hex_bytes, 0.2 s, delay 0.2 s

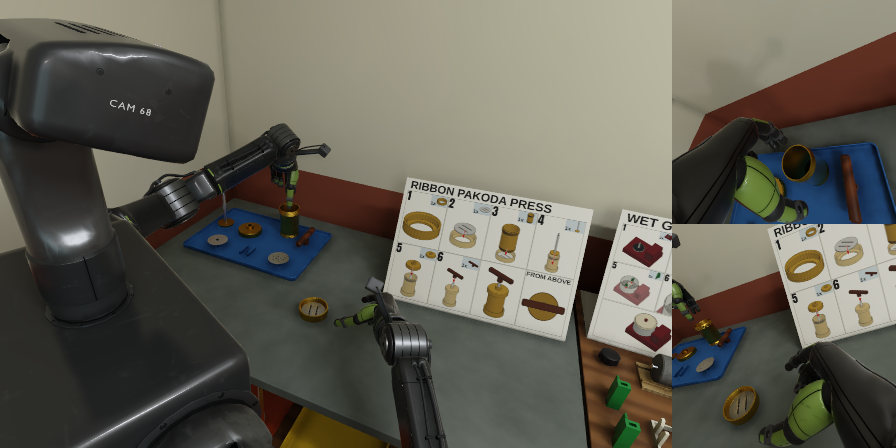R 70 596 667, -64 57 51, 62 0 78, 54, tips 15 0 125, 15 94 125, 6 44 74, -10 40 66, -21 39 59. L -102 525 1053, -1 100 -2, 7 -2 -100, 76, tips 15 -2 124, 24 -92 125, 6 -93 125, -10 -40 66, -21 -39 59. Base. Camera 669, 3 50 87, 100 -5 0

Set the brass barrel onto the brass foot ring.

8008008008008008007008008008008008008008008008008008008008008008007F57DD82F800800800361800800800800800800800800800800800800800800800800800800
